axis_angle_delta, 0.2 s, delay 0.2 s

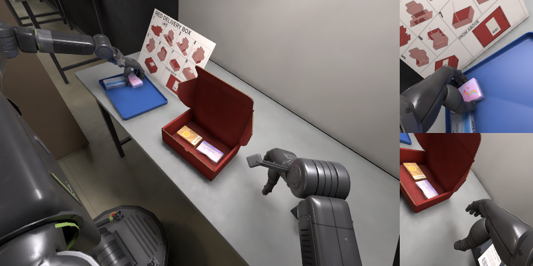R 474 -291 164, 0 0 -100, 87 49 -1, 84, tips 15 -3 124, 21 96 125, 4 96 125, -12 96 121, -28 97 106. L 504 463 24, -1 0 -100, -100 3 1, 48, tips 16 -14 125, 21 -78 126, 4 -76 125, -13 -73 121, -28 -74 109. Base. Camera 130 -290 635, 50 38 -78, 71 -70 11

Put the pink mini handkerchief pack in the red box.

right position: 0.0 0.0 0.0; gripper: 8.4; thumb: 0.0 0.1 0.0; index: 0.0 0.0 0.0; middle: 0.0 -0.1 0.0; ring: 0.0 0.0 0.0; little: 0.0 0.0 0.0
left position: 0.2 -1.8 5.3; rotation: -0.11 -0.94 0.33 0.1; gripper: 4.6; thumb: 0.0 -0.2 0.0; index: 0.0 0.0 0.0; middle: 0.0 0.0 0.0; ring: 0.0 0.1 0.0; little: 0.0 0.0 0.0
base: 0.0 0.0 0.0
